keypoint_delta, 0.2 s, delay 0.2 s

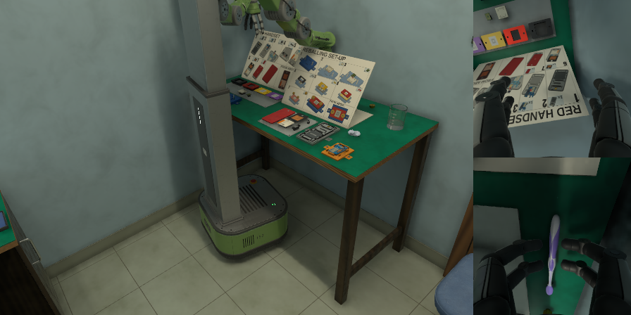R 408 769 1823, -5 99 -13, 72 13 68, 25, tips 18 -21 130, 18 21 131, -18 21 131, -18 -21 131. L 62 499 2136, 0 100 0, -42 0 91, 126, tips 18 74 147, 18 -74 147, -18 -74 147, -18 74 147. Base. Camera 1585, -4 54 84, 100 8 0

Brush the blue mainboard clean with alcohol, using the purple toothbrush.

R499516499501501501501501501t500500500i500500500m500500500r500500500 L500500500500500500500500500 B500500500
